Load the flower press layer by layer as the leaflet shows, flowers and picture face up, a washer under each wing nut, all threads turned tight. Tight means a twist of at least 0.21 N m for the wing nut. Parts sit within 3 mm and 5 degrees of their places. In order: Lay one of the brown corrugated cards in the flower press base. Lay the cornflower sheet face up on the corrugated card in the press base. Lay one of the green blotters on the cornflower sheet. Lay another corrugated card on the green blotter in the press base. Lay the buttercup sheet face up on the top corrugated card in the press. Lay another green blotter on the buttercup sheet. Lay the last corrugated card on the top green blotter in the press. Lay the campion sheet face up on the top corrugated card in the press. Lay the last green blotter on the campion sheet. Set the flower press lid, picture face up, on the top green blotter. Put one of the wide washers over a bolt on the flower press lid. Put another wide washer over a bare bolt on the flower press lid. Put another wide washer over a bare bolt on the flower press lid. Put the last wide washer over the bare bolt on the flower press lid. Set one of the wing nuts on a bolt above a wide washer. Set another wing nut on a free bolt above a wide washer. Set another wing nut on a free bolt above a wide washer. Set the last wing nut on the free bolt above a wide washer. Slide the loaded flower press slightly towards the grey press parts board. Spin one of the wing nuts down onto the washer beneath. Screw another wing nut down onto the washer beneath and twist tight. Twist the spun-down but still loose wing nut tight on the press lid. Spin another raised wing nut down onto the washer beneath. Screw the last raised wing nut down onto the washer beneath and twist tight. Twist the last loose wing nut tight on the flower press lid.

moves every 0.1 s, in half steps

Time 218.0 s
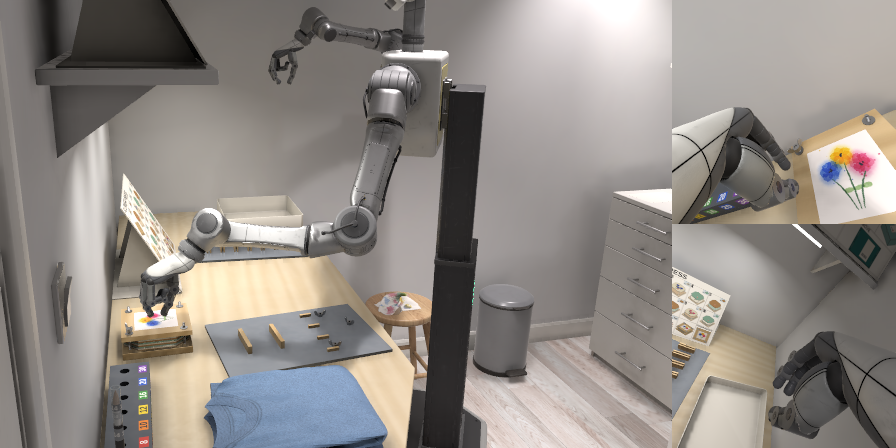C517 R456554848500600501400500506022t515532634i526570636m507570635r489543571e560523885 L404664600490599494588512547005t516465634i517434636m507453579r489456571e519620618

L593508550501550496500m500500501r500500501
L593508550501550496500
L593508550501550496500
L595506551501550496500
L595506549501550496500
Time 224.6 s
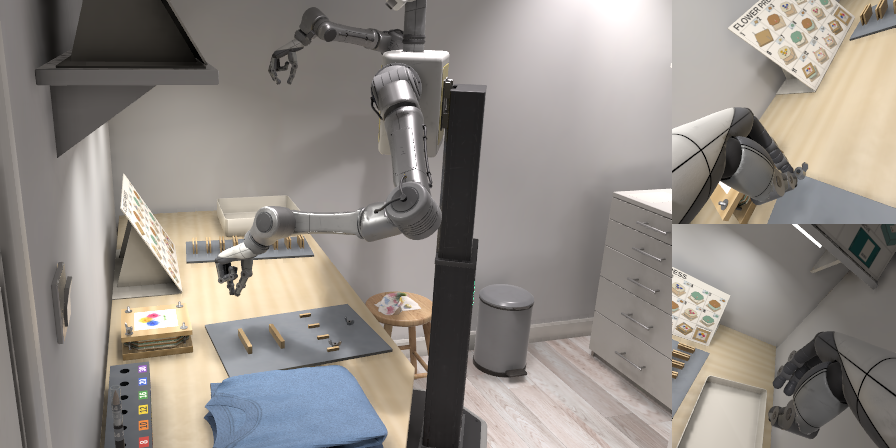C517 R455554848500600501400500506022t515532634i526570636m507570635r489543571e559523885 L437666635494600499595505470000t517457634i518444636m507452568r489454560e546600596

L406488479500450506500t501487495
L407488480499452504500t501487496
L407488480499452504500t501487496
L406488479498450506500t501487495
L406490479498450506500t501487495
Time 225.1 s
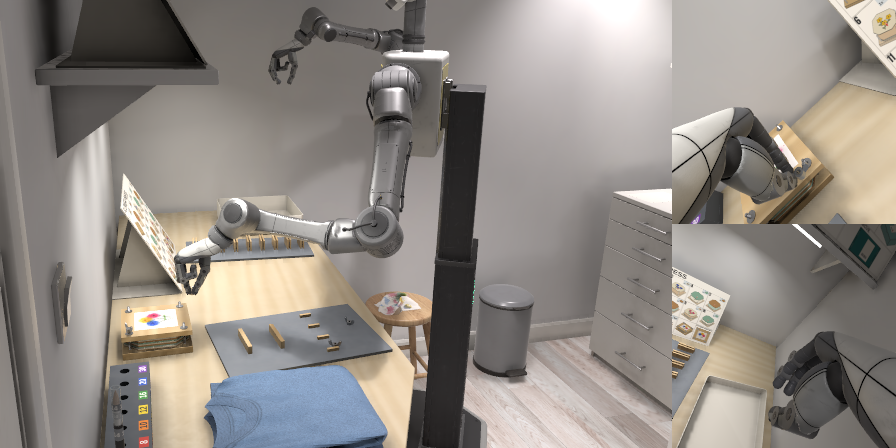C517 R456554848500600501400500506022t515532634i526570636m507570635r489543571e559523885 L414663629492600497599508511000t517457634i518444636m507452568r489454560e529618614

L407488480499452504500t501487495
L405488481499452504500t501487495
L405488481499450504500t501487495
L409490482499450504500t501487495
L417500483498452506500t501487495e398488566
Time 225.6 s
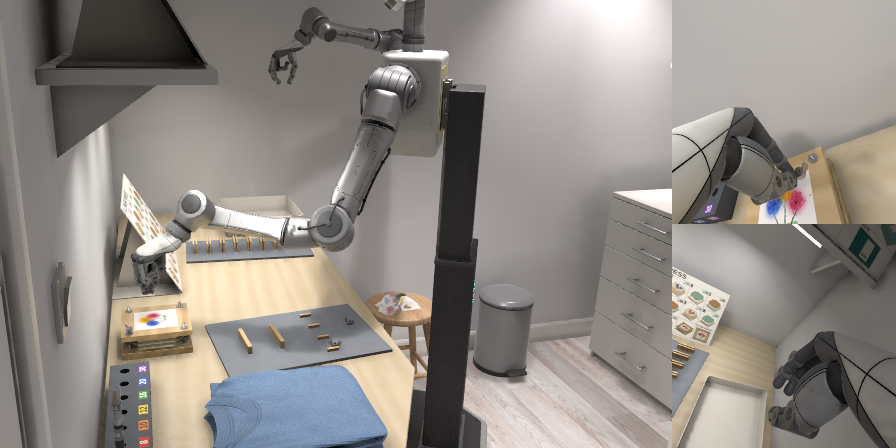C517 R455554848500600501400500506022t515532634i526570636m507570635r489543571e560523885 L386661622492599494581510557000t517457634i518444636m507452568r489454560e502623633

L433510487498456506500t501487495
L462508493499472504500t501487495
L487500500t501487496
L500496500497498501500t501487496
Lt501487495
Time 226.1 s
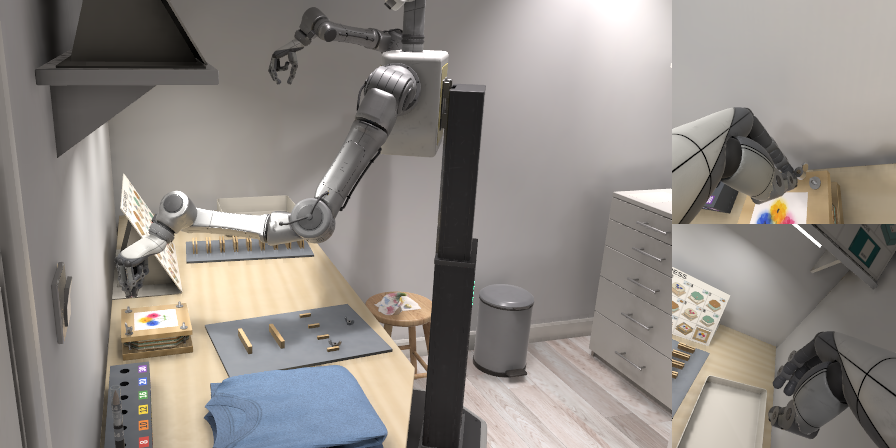C517 R456554848500600501400500506022t515532634i526570636m507570635r489543571e560523885 L379663621491599492570512570000t517457634i518444636m507452568r489454560e490621641

L500500500t501487495
Lt501487495
L500502500t501487495
L499516502501502504500t501487495
L499530502502502507500t501487495
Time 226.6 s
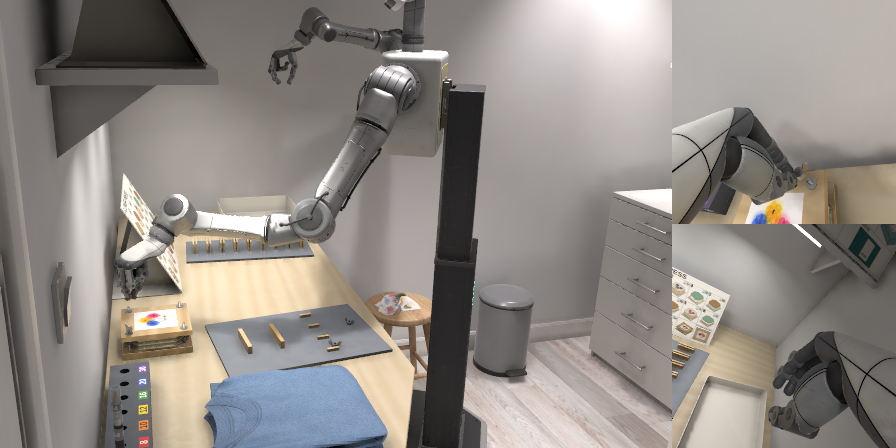C517 R455554848500600501400500506022t515532634i526570636m507570635r489543571e560523885 L378666621489599492570513570000t517457634i518444636m507452568r489454560e490621642

L500526500502500505500t501487495
L501514498t501487495
Lt501487495
Lt501487496
Lt501487496
